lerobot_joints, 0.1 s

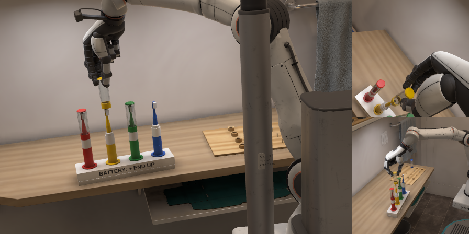R joints -50 16 68 -34 73 3, 510 500 304, 0 -1 -100, 87 50 -1, 19, tips 22 45 176, 34 86 178, 9 86 178, -14 60 80, -31 59 72. Torso joints 407. Camera -913 320 639, 95 -2 -31, -4 -100 -8
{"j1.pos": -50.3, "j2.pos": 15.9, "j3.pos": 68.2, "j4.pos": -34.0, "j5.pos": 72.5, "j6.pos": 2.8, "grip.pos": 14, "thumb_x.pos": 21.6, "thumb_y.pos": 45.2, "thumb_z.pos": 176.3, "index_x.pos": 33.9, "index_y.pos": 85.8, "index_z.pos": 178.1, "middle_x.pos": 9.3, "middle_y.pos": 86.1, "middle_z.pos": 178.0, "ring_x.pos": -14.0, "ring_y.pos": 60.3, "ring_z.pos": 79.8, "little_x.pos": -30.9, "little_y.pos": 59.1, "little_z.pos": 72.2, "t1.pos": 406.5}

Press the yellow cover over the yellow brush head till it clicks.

{"j1.pos": -50.4, "j2.pos": 15.7, "j3.pos": 69.4, "j4.pos": -33.8, "j5.pos": 71.3, "j6.pos": 3.6, "grip.pos": 4, "thumb_x.pos": 22.6, "thumb_y.pos": 56.1, "thumb_z.pos": 173.4, "index_x.pos": 32.7, "index_y.pos": 80.1, "index_z.pos": 176.8, "middle_x.pos": 8.3, "middle_y.pos": 79.0, "middle_z.pos": 175.0, "ring_x.pos": -14.2, "ring_y.pos": 60.6, "ring_z.pos": 79.4, "little_x.pos": -30.3, "little_y.pos": 59.1, "little_z.pos": 72.1, "t1.pos": 406.6}
